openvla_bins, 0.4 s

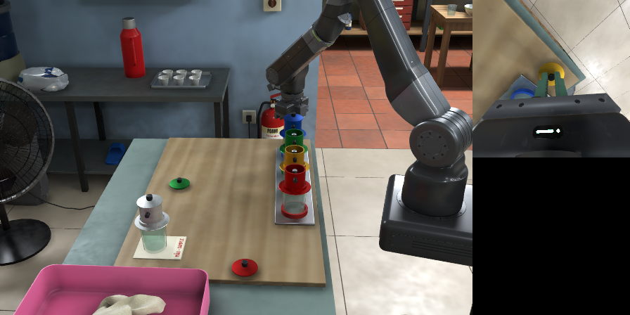R 173 -68 1630, 3 88 47, 70 -35 62, 13. Base. Camera 748, -2 -88 -47

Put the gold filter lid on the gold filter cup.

128 121 124 128 128 128 0 128 128 128
